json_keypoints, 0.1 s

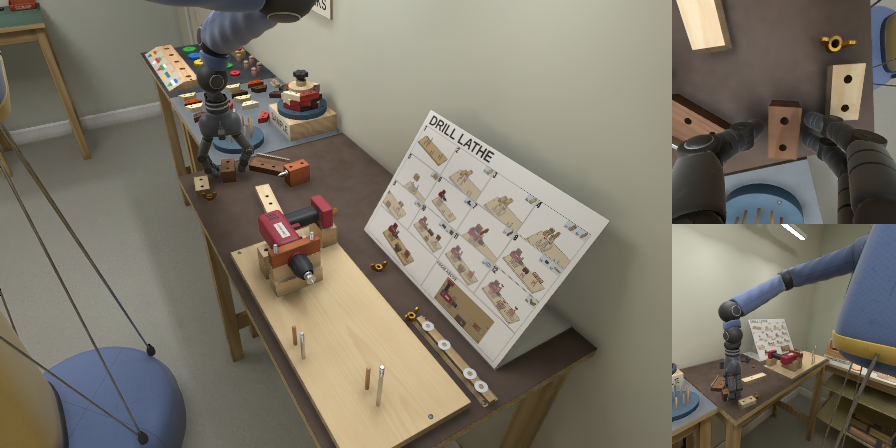R 596 40 30, 0 0 -100, -93 37 -1, 51, tips 0 -38 177, 15 36 178, -15 36 178. Base. Camera 244 -1098 749, 41 66 -63, 85 -53 0
{"arm": {"points": [595.6, 40.6, 149.5, 629.1, 27.0, 29.7, 562.9, 53.1, 29.3], "thumb": [0.0, -37.7, 176.7], "index": [15.2, 35.9, 178.0], "middle": [-15.2, 35.9, 178.3]}, "base": [0.0, 0.0, 0.000]}

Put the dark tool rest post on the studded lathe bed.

{"arm": {"points": [595.1, 40.5, 150.0, 626.4, 27.8, 30.2, 564.7, 52.1, 29.9], "thumb": [0.0, -33.7, 176.7], "index": [15.2, 31.9, 178.0], "middle": [-15.2, 30.9, 178.3]}}
